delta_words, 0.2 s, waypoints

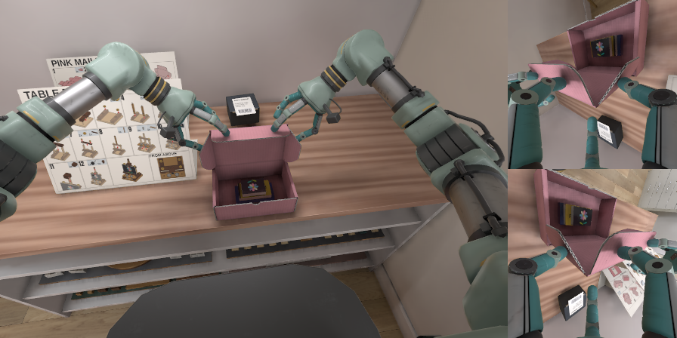R 82 408 507, -64 76 -11, -76 -59 28, 84, tips 0 -50 147, 43 25 147, -43 25 147. L -107 408 481, 64 76 5, -67 59 -45, 86, tips 0 51 147, 44 -26 147, -44 -25 147. Base. Head -8 49. Camera 1404, 0 75 66, 100 0 0

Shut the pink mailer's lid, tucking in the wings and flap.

R left 2 down 4 near 7 tipaway 1 tipright 2 close 17t500504500i490494500m510494500 L right 4 down 4 near 6 tipleft 2 close 18t500490500i490506500m510506500 B500500500
